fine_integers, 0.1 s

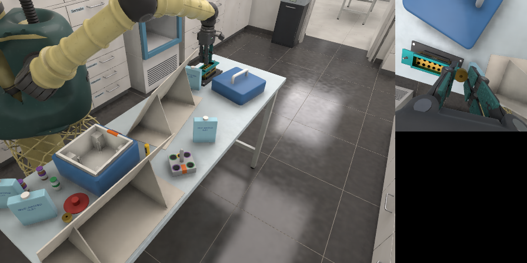R 794 14 982, 0 0 -100, -67 -74 0, 25. Base. Camera 480 -1199 1589, 18 73 -67, 98 -20 4
79438,1406,98208,-29305,11308,47,2453,0,0,0

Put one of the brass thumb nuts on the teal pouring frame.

78635,3108,97783,-29618,10256,141,0,20,2,-1
